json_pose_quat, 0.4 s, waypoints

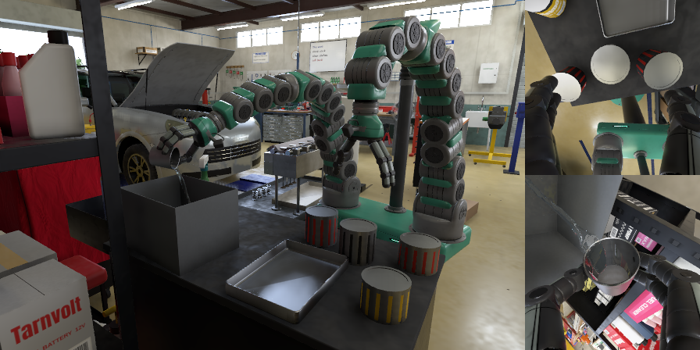R 884 -164 257, 86 -10 -50, 48 48 74, 49, tips 0 -34 145, 12 33 147, -12 32 146. L 559 214 221, 0 0 -100, 0 -100 0, 126, tips 0 75 145, 12 -74 147, -12 -74 147. Camera 1263 669 424, -63 -74 -24, -76 65 0
{"right": {"position": [0.884, -0.164, 0.257], "rotation": [0.450, 0.462, 0.732, 0.219], "gripper": 0.049, "thumb": [0.000, -0.034, 0.145], "index": [0.012, 0.033, 0.147], "middle": [-0.012, 0.032, 0.146]}, "left": {"position": [0.559, 0.214, 0.221], "rotation": [0.000, 1.000, 0.000, -0.001], "gripper": 0.126, "thumb": [0.000, 0.075, 0.145], "index": [0.012, -0.074, 0.147], "middle": [-0.012, -0.074, 0.147]}}

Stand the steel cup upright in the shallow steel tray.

{"right": {"position": [0.879, -0.153, 0.262], "rotation": [0.554, 0.344, 0.729, 0.208], "gripper": 0.034, "thumb": [0.000, -0.018, 0.141], "index": [0.012, 0.019, 0.144], "middle": [-0.012, 0.020, 0.144]}}
